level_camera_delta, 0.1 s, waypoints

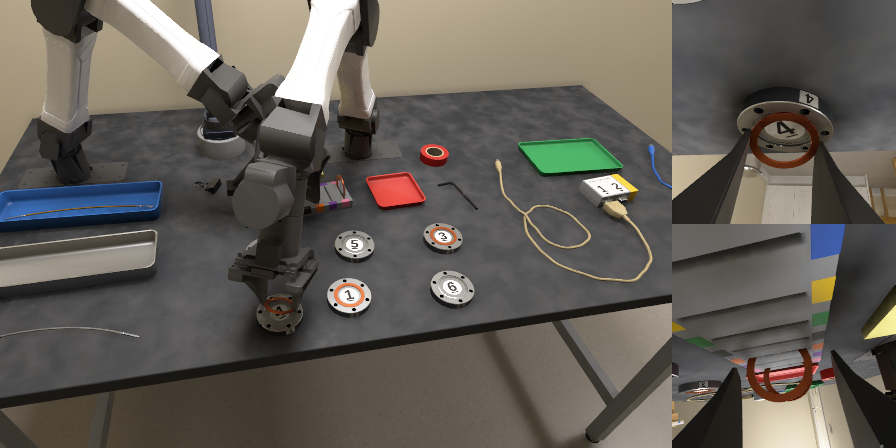R -33 536 692, 68 69 24, -32 0 95, 66. L -63 542 424, -10 88 -47, 97 -1 -23, 47. Camera 1393, 2 67 74, 100 -4 0

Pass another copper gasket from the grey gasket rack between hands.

R506504500499500500500 L501501503502500500498
